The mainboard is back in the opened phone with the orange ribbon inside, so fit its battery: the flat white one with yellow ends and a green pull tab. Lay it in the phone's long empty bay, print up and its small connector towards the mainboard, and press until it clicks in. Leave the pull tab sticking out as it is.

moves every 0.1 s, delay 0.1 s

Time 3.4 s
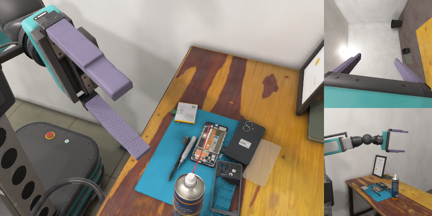C547 R495571310567507426507598516128e431571379

R540511542490489512500
R538513543490489512500
R536516544491488512496
R534518544491488512500
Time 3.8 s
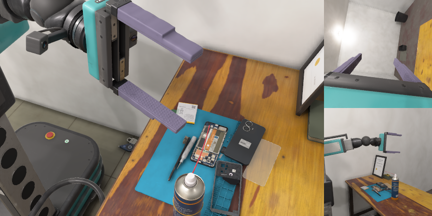C547 R513577330577510437486599499119e440574390

R533520544490488512500
R531523544490489512500
R528526545490489512497
R526528545490488512500
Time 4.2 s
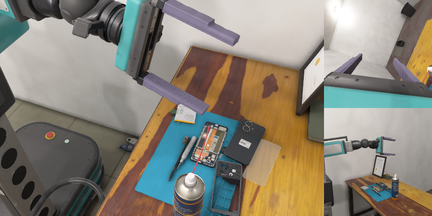C547 R524585346583515447472595484116e445577397

R524529544490488512500
R521532543490489512500
R519533544490489512496
R517536543490488512500
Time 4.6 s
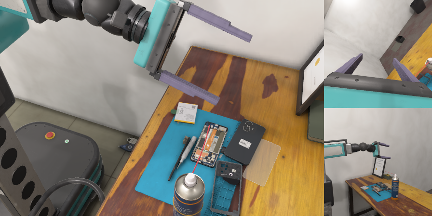C547 R535600366588524459460583462112e452585408

R515537542491488512500
R512539541491489512500
R509540541490489512496
R507543539490489512500
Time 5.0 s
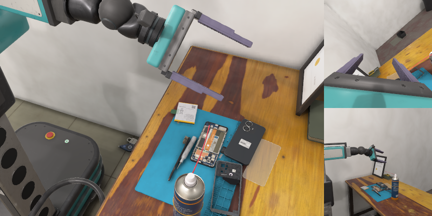C547 R540616384589534470454569444108e455592416

R505543537490489512500
R502544537491489512500
R499545536491489512497
R497546534491489512500
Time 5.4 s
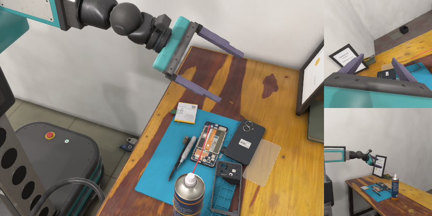C547 R541635399586545478454552428105e458601424

R495547533490489512500
R492548532490490512500
R490548531491490512500
R488548528491490512500
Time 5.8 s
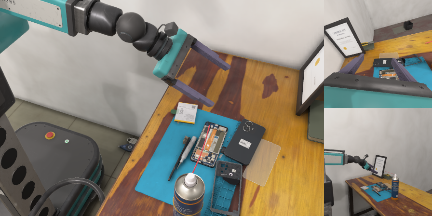C547 R539652411581555482458535417105e458608430

R486549526491489512500
R483549525491489512500
R481549524491490512500
R479548522491490512500
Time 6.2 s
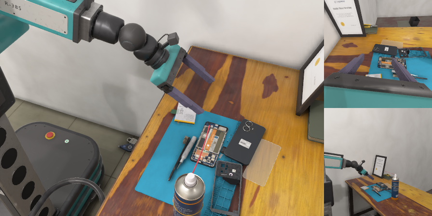C547 R531675423573567486468515406105e457621439

R478546520491490511500
R480538516493492509500
R485528511495494507500
R492514505
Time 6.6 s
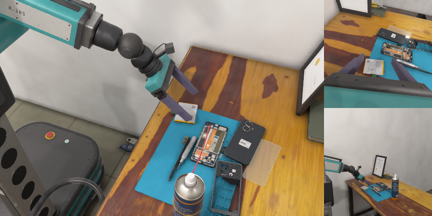C547 R524691430565575486479501402105e455630444

R497505502
hold
hold
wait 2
R501505503
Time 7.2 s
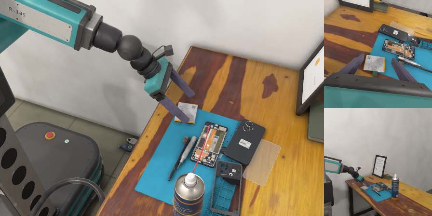C547 R523693430564575487479500402105e455631445

R501510506499500500500
R501513506
R500513504
R500511501
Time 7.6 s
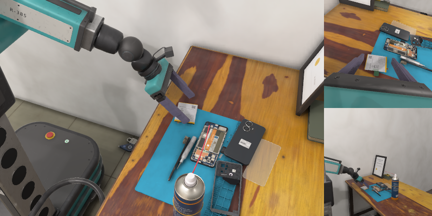C547 R523696432564575486479499402105e455634446

R500508500
R500505500
hold
hold
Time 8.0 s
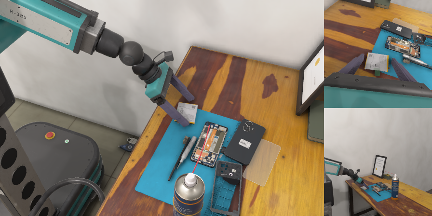C547 R523700432564575486479500402105e456637446

R500500500500500500478
hold
hold
hold
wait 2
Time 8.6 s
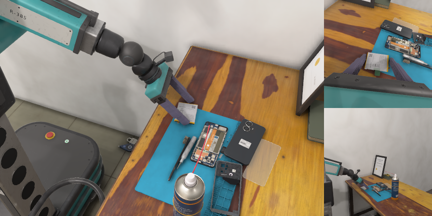C547 R523700432564575486479500402087e456637446

hold
hold
R500490500500500500496
R501481499
R504476491500502500500
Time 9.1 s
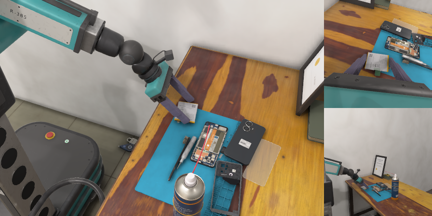C547 R523698432564575486479500402087e456636446

R509478481500504500500
R515487470500507500500
R519497462499508500500
R520502458499509499500
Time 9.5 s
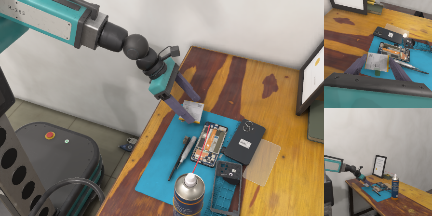C547 R529691421563576481471499404087e462630440

R519502460499508499500
R514501469500507500500
R510501479500505500500
R505500489
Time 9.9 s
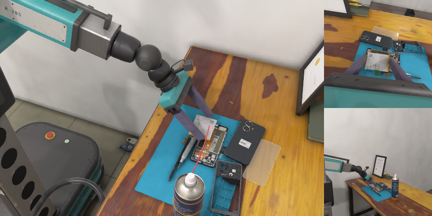C547 R535692407561575474462500408087e470631432

hold
hold
hold
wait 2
R506502498
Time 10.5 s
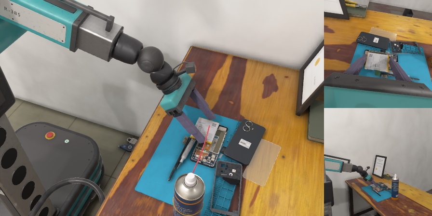C547 R535692406561575474461499408087e470631431

R513505495
R515509494
R511512495
R506512497
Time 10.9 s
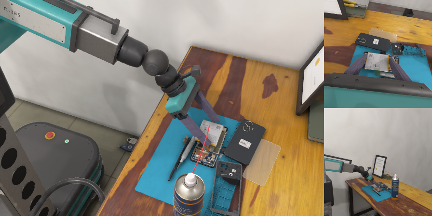C547 R540694404561575474461499408087e475634429

R502511499
R500508500500501500500
R500506500500501500510
R500503501500500500509
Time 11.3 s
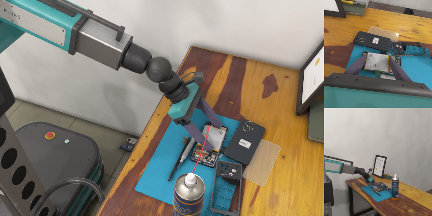C547 R541699404561575473460499408087e476638429

hold
hold
R500500500
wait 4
R500496500
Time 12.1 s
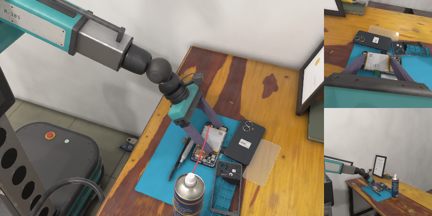C547 R541699404561575474461499408096e476638429

R500491500500500500460
R500491500500500500460
R500493500500500500460
R500496500
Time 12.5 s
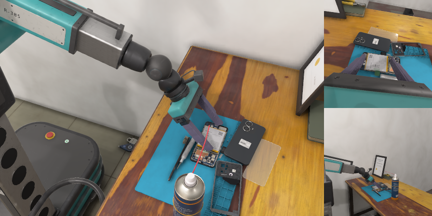C547 R541696404561575474461499408079e476635429

R500499500500500500467
R500503500
R500506500
R500507500
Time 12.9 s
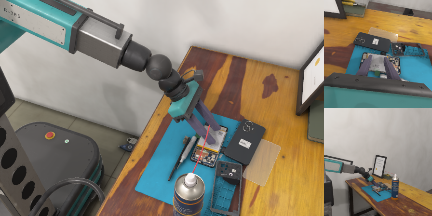C547 R541697404561575474461499408046e476636429

R500507500
R500508500
R500509501
R500511501
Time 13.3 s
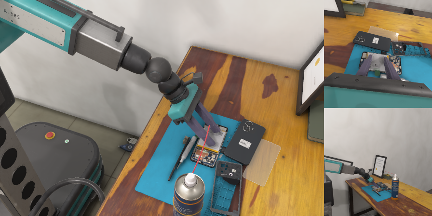C547 R541699404561574473461500408046e476638429

R501513501
hold
hold
R501504501
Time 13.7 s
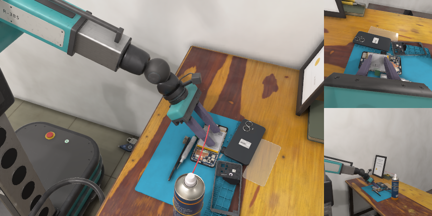C547 R541699404562574473461500408046e475639429

R500494501500500503518
R500479501500500502500
R497465502500500500540
R489459505500500500540
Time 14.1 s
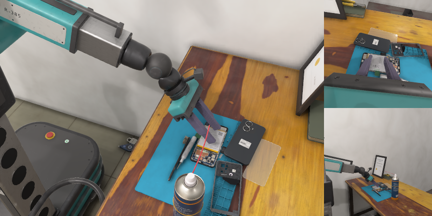C547 R540691404561575473461499408060e475631430

R483461508500500500540
R482469508500500500540
R487479506500500500540
R494490503500500500540
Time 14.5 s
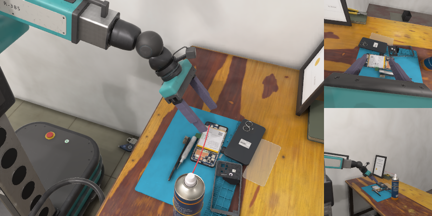C547 R534678407561575473461499408086e468620433

R498497501500500500540
R500500500500500500526
hold
hold
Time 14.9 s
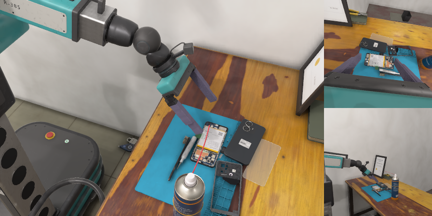C547 R533677407561575473461499408128e467619433

hold
hold
hold
hold
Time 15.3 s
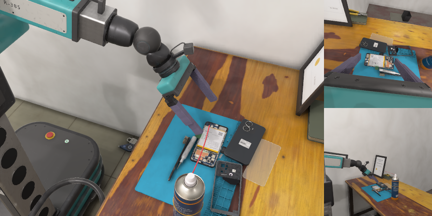C547 R533677407561575473461499408128e468619433

hold
hold
hold
hold
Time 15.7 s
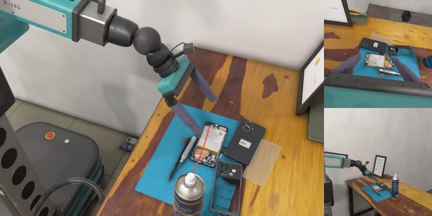C547 R533677407561575473461499408128e467619433

done
